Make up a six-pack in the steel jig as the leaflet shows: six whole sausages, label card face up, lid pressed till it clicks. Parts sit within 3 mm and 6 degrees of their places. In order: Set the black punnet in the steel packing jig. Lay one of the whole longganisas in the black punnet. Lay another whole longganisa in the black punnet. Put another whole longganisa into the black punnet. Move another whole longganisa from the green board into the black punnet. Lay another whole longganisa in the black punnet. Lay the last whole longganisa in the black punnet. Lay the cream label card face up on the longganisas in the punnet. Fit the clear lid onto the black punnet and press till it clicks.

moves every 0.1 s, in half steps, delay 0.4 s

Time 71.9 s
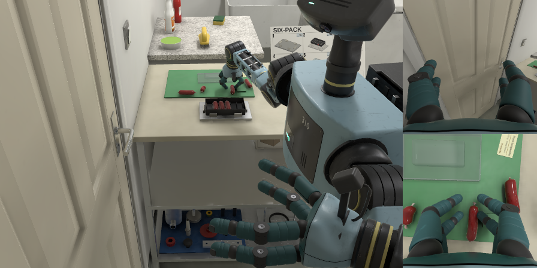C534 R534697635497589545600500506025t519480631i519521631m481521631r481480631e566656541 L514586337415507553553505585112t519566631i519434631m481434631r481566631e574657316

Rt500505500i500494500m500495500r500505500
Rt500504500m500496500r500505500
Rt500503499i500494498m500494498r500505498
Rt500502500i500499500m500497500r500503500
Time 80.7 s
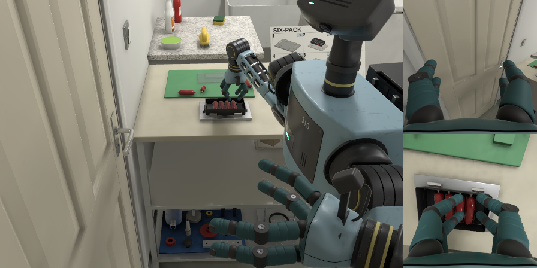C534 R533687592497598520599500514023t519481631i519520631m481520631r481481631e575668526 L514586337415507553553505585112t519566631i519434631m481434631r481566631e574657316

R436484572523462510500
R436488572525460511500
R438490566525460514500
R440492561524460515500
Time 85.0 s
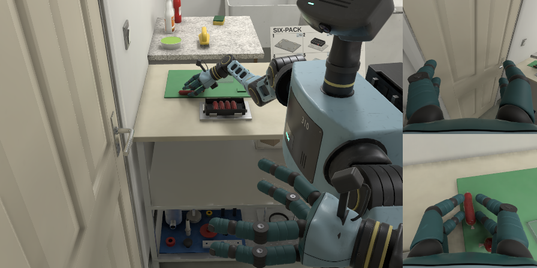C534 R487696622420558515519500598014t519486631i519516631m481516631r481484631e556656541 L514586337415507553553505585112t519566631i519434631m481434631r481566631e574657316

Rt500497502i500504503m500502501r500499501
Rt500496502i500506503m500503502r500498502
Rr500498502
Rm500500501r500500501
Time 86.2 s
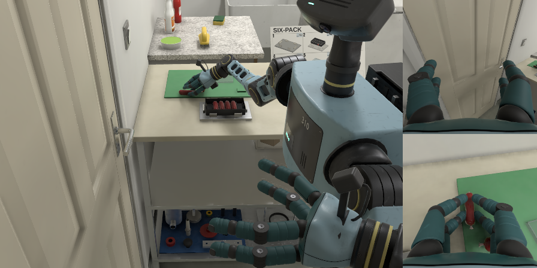C534 R487696622420558515519500598006t519489631i519511631m481514632r481487632e556656541 L514586337415507553553505584112t519566631i519434631m481434631r481566631e574657316

R504432495500504500500m500496499
R508418488498510499500
R511412481498518496500r500504498
R516410469497528495500m500496498r500505498e549524479
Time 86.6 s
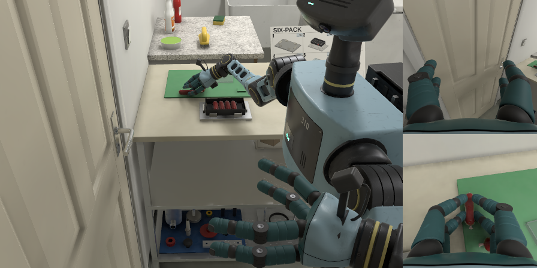C534 R487695622420558515519500598006t519489631i519511631m481512632r481487632e556656541 L514586337415507553553505585112t519566631i519434631m481434631r481566631e574657316

R521412460497536492500
R523416454495542490500
R526422451495544490500
R526430451495546490500
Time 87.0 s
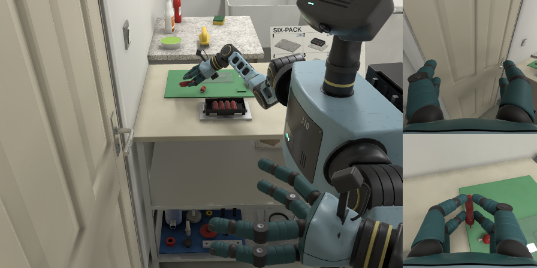C534 R489680620423560521526500596006t519489631i519511631m481512632r481488631e563659538 L514586337415507553553505585112t519566631i519434631m481434631r481566631e574657316

R526440451492546491500r500505499
R523450451492546491500
R525460453491546489500r500506499
R525472453491546489500
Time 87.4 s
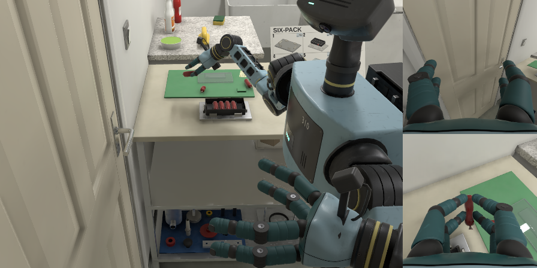C534 R492668613432564536546500589006t519489631i519511631m481511631r481488631e569662535 L514586337415507553553505585112t519566631i519434631m481434631r481566631e574657316

R525482453489546491500
R525496453488546492500r500505498
R525508453488548492500
R526520454488548492500e497506495
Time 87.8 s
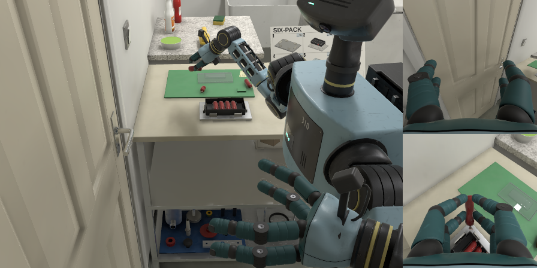C534 R497659605447569550569500573006t519489631i519511631m481511631r481488631e570663533 L514586337415507553553505585112t519566631i519434631m481434631r481566631e574657316

R525530456488548492500e497506492
R525540456488546495500r500504498e498510487
R525548456488546495500
R525554456487546497500
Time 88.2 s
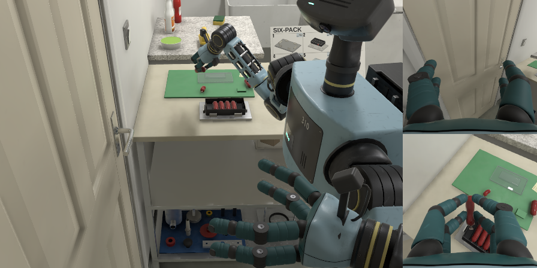C534 R501657597465574557586501551006t519489631i519511631m481512631r481489631e569664533 L514586337415507553553505585112t519566631i519434631m481434631r481566631e574657316

R524554457487542497500
R519546466490534497500m500495498
R514534475491524498500r500503498
hold
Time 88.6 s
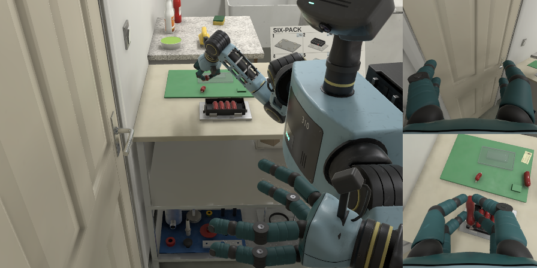C534 R506664588486579560598501522006t519489631i519511631m481512631r481489631e569667529 L514587337415507553553505585112t519566631i519434631m481434631r481566631e574657316

hold
R501502498498502499500m500496499
Rr500504499
hold
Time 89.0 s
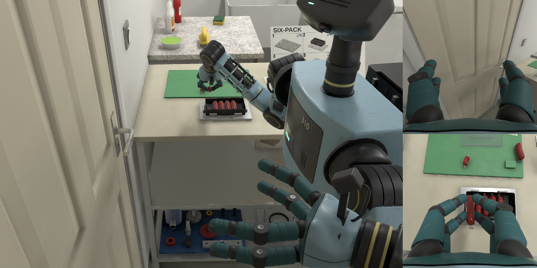C534 R509671583498582557600500504006t519489631i519511631m481511631r481489631e568669526 L514587337415507553553505585112t519566631i519434631m481434631r481566631e574657316

hold
hold
hold
R502506504494500500500
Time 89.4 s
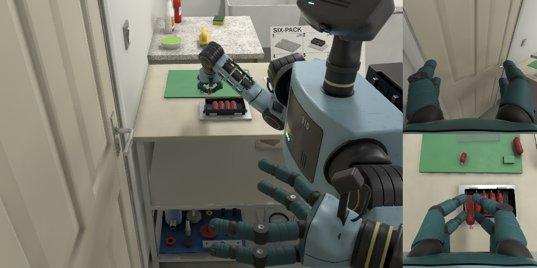C534 R509672582500583556600500501006t519489631i519511631m481511631r481489631e567670526 L514586337415507553553505585112t519566631i519434631m481434631r481566631e574657316

R501516511489500501500
R502532523477500499500e487494510
R501546533469500500500
R501554535466500500500
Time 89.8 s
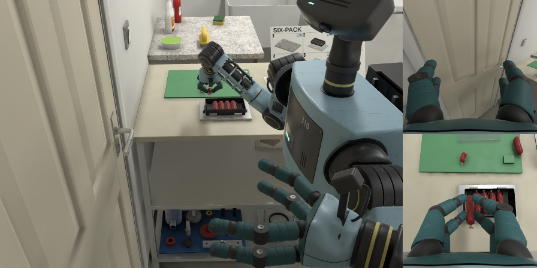C534 R509672582500583556600500501006t519489631i519511631m481511631r481488631e567670526 L514587337415507553553505585112t519566631i519434631m481434631r481566631e574657316

R500554534469500500500
R499546528479500500500
R500538521
R502530513
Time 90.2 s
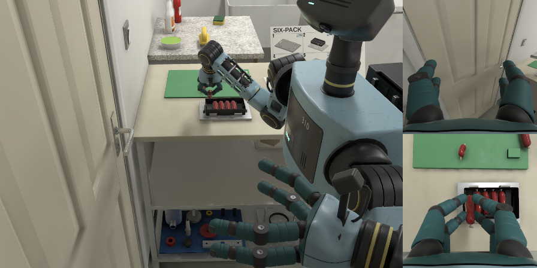C534 R509679586500590543600499501006t519489631i519511631m481511631r481488631e564669528 L514587337415507553553505584112t519566631i519434631m481434631r481566631e574657316

R503522505t500494500i500506500m500502499r500498499
Rt500492500i500509500m500506499r500495499
Ri500508500m500507498r500493499
Rm500506499r500494500
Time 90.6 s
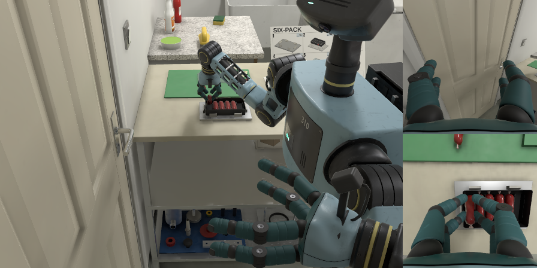C534 R509686590500595532600500501006t519489631i519511631m481511631r481488631e562668529 L514586337415507553553505584112t519566631i519434631m481434631r481566631e574657316

Rm500504500
Rm500502501
hold
hold
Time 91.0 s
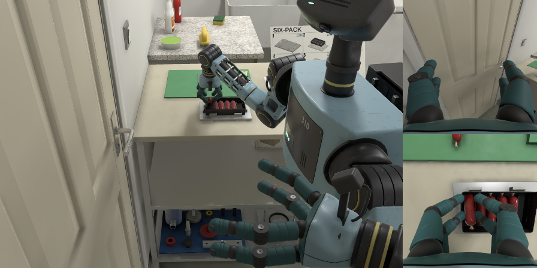C534 R509689591500595532600500501020t519482631i519518631m481516630r481484630e562669528 L514587337415507553553505585112t519566631i519434631m481434631r481566631e574657316

hold
hold
R504496511503500500500t500505500i500495500m500496500r500504500
R508492525504500501500
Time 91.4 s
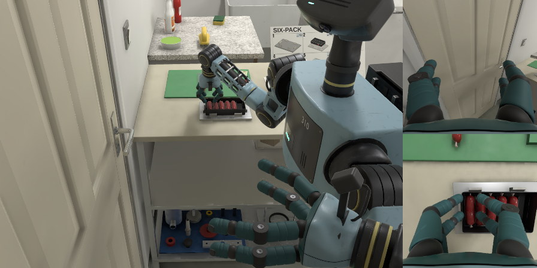C534 R509689591500595532600500501023t519481631i519520631m481520631r481480631e562669528 L514586337415507553553505585112t519566631i519434631m481434631r481566631e574657316

R511492536507500501500t500505500i500495500m500496500
R512494539507500501500t500505500i500495500m500496500r500504500e507488516
R510498532506500500500t500505500i500495500m500496500r500504500
R506498524506500500500t500505500i500495500m500496500r500504500
R504498514t500505500i500495500m500496500r500504500
Rt500505500i500495500m500496500r500504500
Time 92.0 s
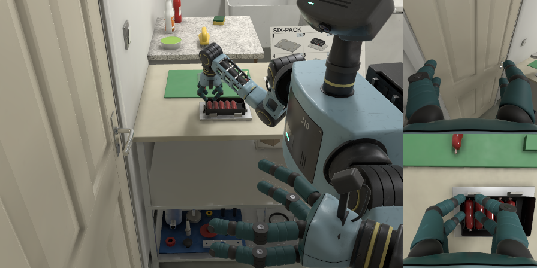C534 R510688594500594534600500501014t519485631i519515631m481517631r481483631e562668529 L514587337415507553553505584112t519566631i519434631m481434631r481566631e574657316

R502502501t500505500i500495500m500496500r500504500
R501508498i500495500m500496500r500504500
R501516498m500496501r500504501
R501520498m500496500r500504500
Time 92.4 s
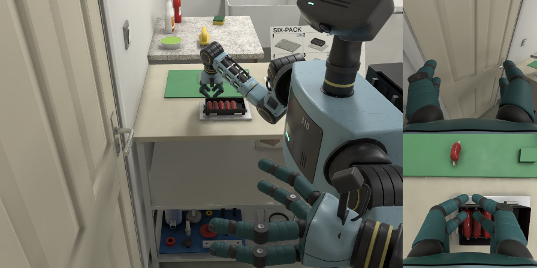C534 R511688599500593537600500501002t519492631i519510631m481512631r481488631e563666531 L514586337415507553553505584112t519566631i519434631m481434631r481566631e574657316

R503520500i500497499m500498500r500502500
R503514500t500506498i500492497m500495498r500505498
Rt500509496i500488494m500491495r500509495
R501504498t500511495i500484492m500487494r500512494
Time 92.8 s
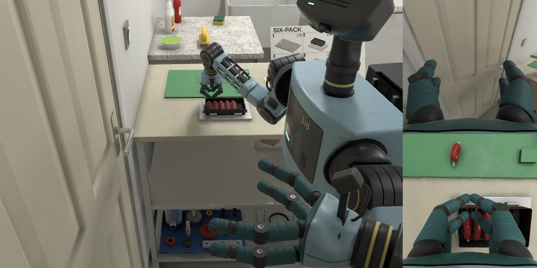C534 R511690599500593537600500501000t519494632i519507632m481508631r481492631e563667530 L514586337415507553553505585112t519566631i519434631m481434631r481566631e574657316

Ri500484492m500488494r500512494
R501500496
R501500496
R502500494
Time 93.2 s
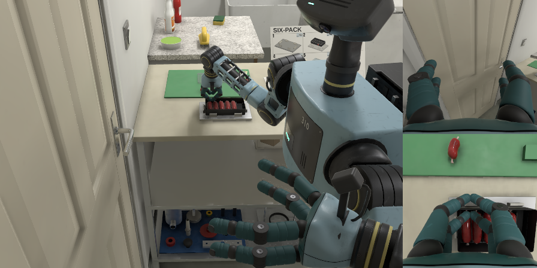C534 R511692599500593537600500501000t519495632i519507632m481506631r481494631e563668530 L514586337415507553553505584112t519566631i519434631m481434631r481566631e574657316

R501500496
hold
R501492498
R501484498
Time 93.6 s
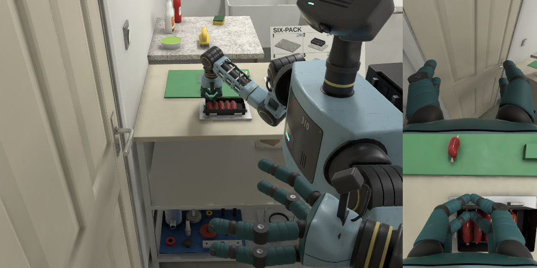C534 R511692599500593537600500501000t519495631i519506632m481506631r481494630e564668529 L514586337415507553553505585112t519566631i519434631m481434631r481566631e574657316

R500474494t500503497i500492495m500495497r500505497
R498472490t500492499i500505498m500507499r500493499
R499474483t500484500i500514500m500515501r500485501
R497482479t500484500i500515500m500515501r500485501
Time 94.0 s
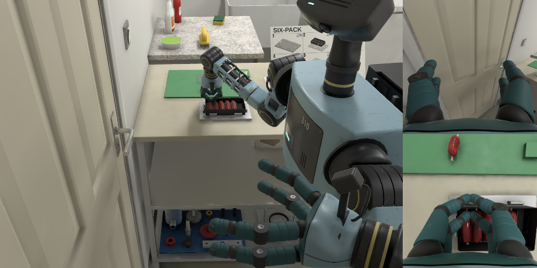C534 R511692598500593537600500501000t519495631i519506632m481506631r481494630e563668529 L514586337415507553553505585112t519566631i519434631m481434631r481566631e574657316

R495486475
R495488475m500506500
R497488473i500503500
R497490476e504500498
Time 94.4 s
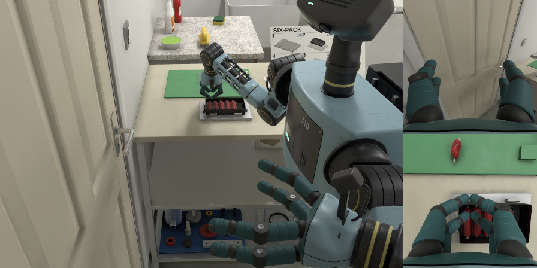C534 R511688597500593538600500501005t519489631i519510630m481510630r481490630e563668530 L514586337415507553553505585112t519566631i519434631m481434631r481566631e574657316

R497492482
R499494489
hold
hold
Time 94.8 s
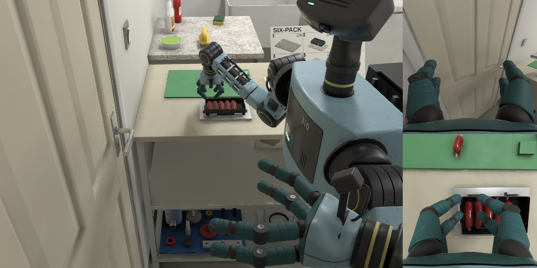C534 R510685592500593538600500501027t519478631i519521631m481522631r481479631e563668528 L514586337415507553553505585112t519566631i519434631m481434631r481566631e574657316

R501500498
hold
hold
hold
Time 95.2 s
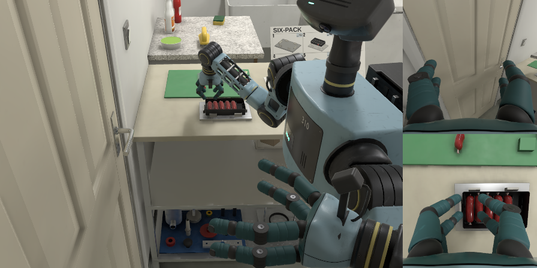C534 R509684590500593537600500501028t519478631i519522631m481522631r481478631e563668528 L514587337415507553553505585112t519566631i519434631m481434631r481566631e574657316

R503482505t500498500i500502500m500502500r500498500
R508466518503500500500
R519462548509498502500r500498500
R532470580514496502500
R542478605520494501500e522476527
R552484615523492501500
R557486618526492501500
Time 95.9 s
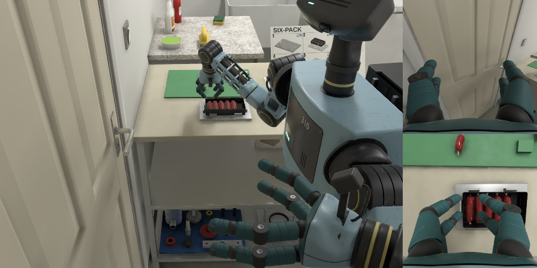C534 R510681591500592538600500501031t519476631i519523631m481523631r481477631e563667530 L514587337415507553553505585112t519566631i519434631m481434631r481566631e574657316

R563490617527490502500
R572494609531490503500
R583500600533490505500e546500492
R597508583536490504500e558510476
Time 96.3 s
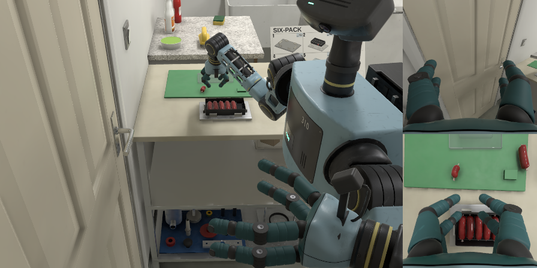C534 R516678606498589546600500504032t519476631i519524631m481524631r481476631e565664534 L514587337415507553553505584112t519566631i519434631m481434631r481566631e574657316

R609514567537488506500e565518461
R617522545540488505500e569528444
R620528526537488506500
R603524512533492505500
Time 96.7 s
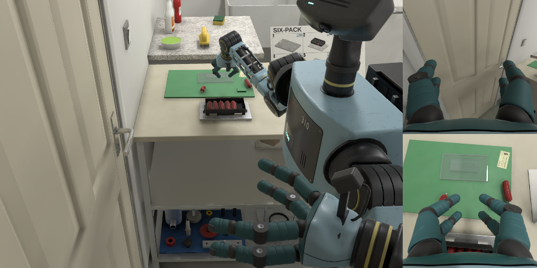C534 R530677628493579561599500511032t519476631i519524631m481524631r481476631e573662534 L514586337415507553553505584112t519566631i519434631m481434631r481566631e574657316

R580518502523494504500
R545512499514498502500
hold
hold
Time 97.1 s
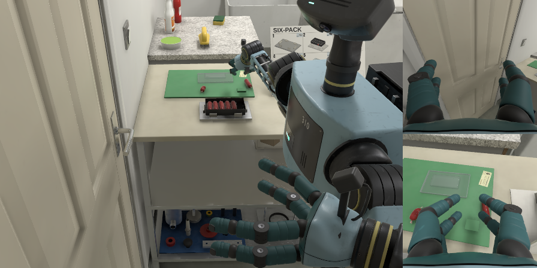C534 R549680636486564575598501518032t519476631i519524631m481524631r481476631e584667524 L514586337415507553553505584112t519566631i519434631m481434631r481566631e574657316

hold
hold
hold
hold
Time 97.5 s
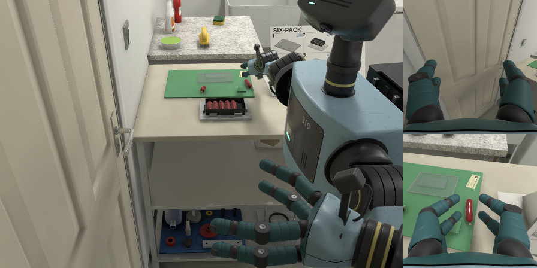C534 R557682636484557580598500520032t519476631i519524631m481524631r481476631e586668520 L514586337415507553553505585112t519566631i519434631m481434631r481566631e574657316

hold
R498500499
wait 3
R499510504500498500500
R498524509
R494542513
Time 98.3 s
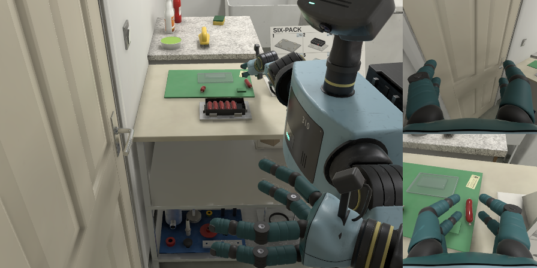C534 R556682636484557580598500520032t519476631i519524631m481524631r481476631e586668520 L514586337415507553553505585112t519566631i519434631m481434631r481566631e574657316

R493552515500498500500
R494554513
R497548510
R499536504
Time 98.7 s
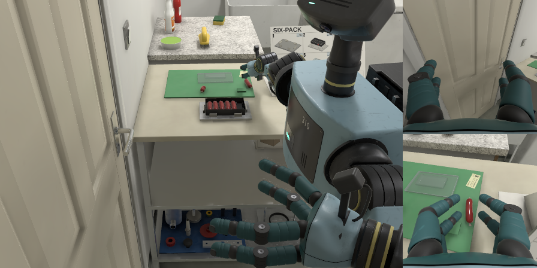C534 R556686637483557580598500520032t519476631i519524631m481524631r481476631e585668521 L514586337415507553553505584112t519566631i519434631m481434631r481566631e574657316

R500524500
Re506498500
hold
hold
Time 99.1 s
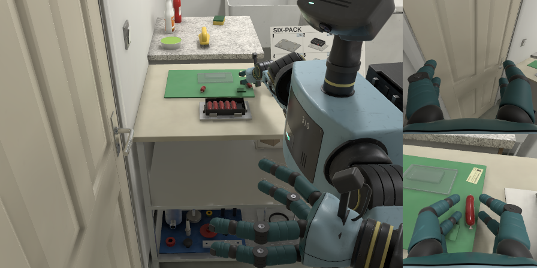C534 R555694639483558580598500521032t519476631i519524631m481524631r481476631e584669521 L514586337415507553553505584112t519566631i519434631m481434631r481566631e574657316

R500500500t500505500i500494500m500494500r500506500
R500500500t500511500i500488500m500488500r500512500
Rt500511500i500488500m500488500r500512500
Rt500501500i500497499m500497499r500503499
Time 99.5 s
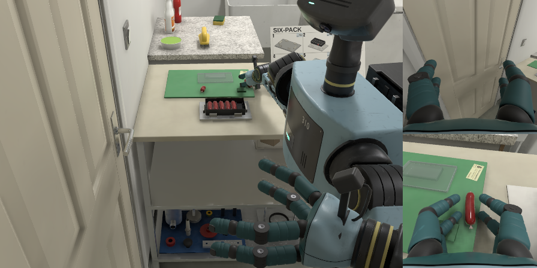C534 R555696639483558580598500521032t519476631i519524631m481524631r481476631e584669521 L514586337415507553553505584112t519566631i519434631m481434631r481566631e574657316

Rt500504498i500492497m500492497r500508497
Rt500501500i500498499m500497499r500503499
Rt500506499i500493498m500492498r500508498
Rt500507498i500491497m500489496r500511496
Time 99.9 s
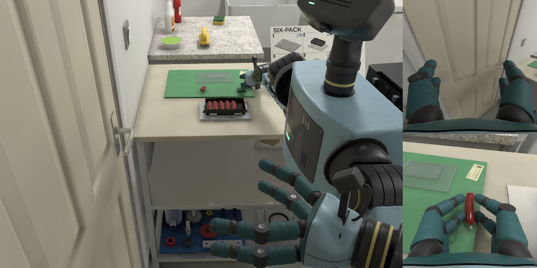C534 R555696639483558580598500521012t519485631i519514631m481515631r481485631e584669521 L514586337415507553553505585112t519566631i519434631m481434631r481566631e574657316

Rt500507497i500490496m500487495r500513495
Rt500498501i500503501m500499500r500501500
Rt500500501i500501501m500497499r500504499
Rt500496502i500504503m500501501r500499501
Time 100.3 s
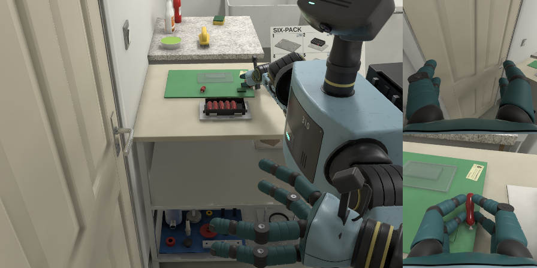C534 R555696639483558580598500521003t519489630i519508629m481511630r481489630e584669521 L514586337415507553553505585112t519566631i519434631m481434631r481566631e574657316

Rt500501500i500497500m500494498r500506498
Rt500498501i500504502m500501501r500499500
Rt500502499i500499499m500496498r500505498
Rt500505498i500495497m500491496r500510496
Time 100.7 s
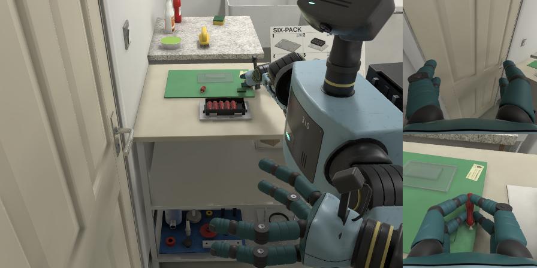C534 R555696639483558580598500521001t519490630i519507629m481511630r481489631e584669521 L514586337415507553553505585112t519566631i519434631m481434631r481566631e574657316

Rt500506498i500491496m500488495r500513495
Rt500505498
Rt500503499
Rt500496502i500506503m500502502r500497502
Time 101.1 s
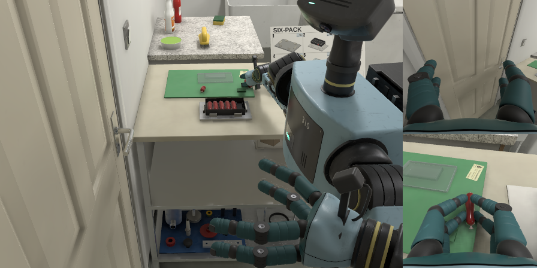C534 R555696639483558580598500521002t519490630i519508630m481512631r481488631e584669521 L514586337415507553553505585112t519566631i519434631m481434631r481566631e574657316

Rr500496502
Rr500496502
hold
hold
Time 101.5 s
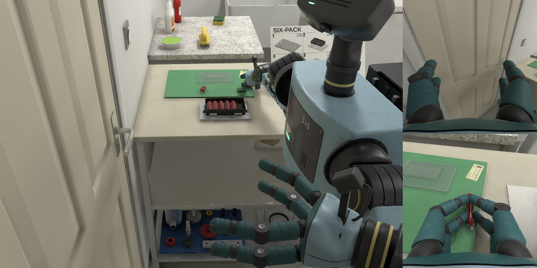C534 R555696639483558580598500521000t519492629i519505628m481510630r481492630e584669521 L514586337415507553553505585112t519566631i519434631m481434631r481566631e574657316

Ri500501500m500498499r500502499
Rm500497499
Rr500503499
R500496500r500504498
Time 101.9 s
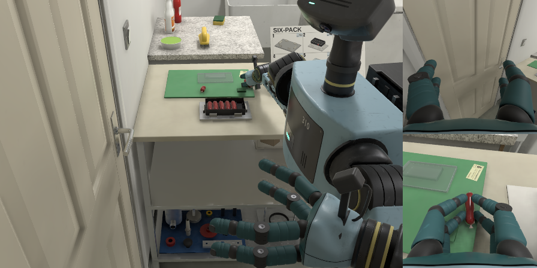C534 R555696639483558580598500521006t519489631i519510631m481514632r481486632e584669521 L514586337415507553553505584112t519566631i519434631m481434631r481566631e574657316

R500486500m500496498
R501470498r500505498
R500448497m500496498
R498428490
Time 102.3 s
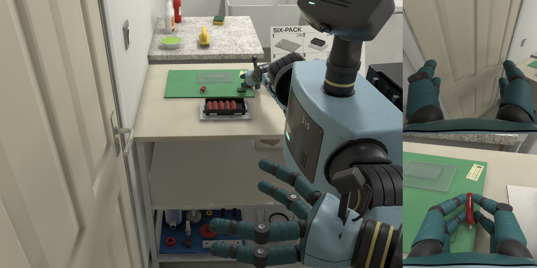C534 R555696639483558580598500521006t519489631i519511631m481513632r481486632e584669521 L514586337415507553553505585112t519566631i519434631m481434631r481566631e574657316

R494414479497502500500m500496498r500505498
R492408464493504499500m500496499
R489402448490506499500e515490505
R485402435487506497500
